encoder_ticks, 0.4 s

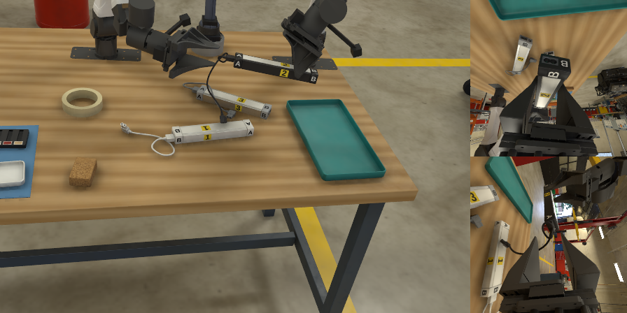R joints 20 0 144 -47 47 83, 365 -29 180, 45 89 -9, 0 10 100, 43. L joints 14 15 76 78 62 -84, 414 172 176, 5 -49 -87, 98 -15 14, 39. Camera 1529 -187 815, -77 16 -62, 12 99 12
2280,2046,3686,1515,2586,2991,43,2206,2214,2913,2940,2759,1092,39

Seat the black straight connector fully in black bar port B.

2283,2083,3653,1495,2572,2947,43,2206,2214,2913,2940,2758,1092,29
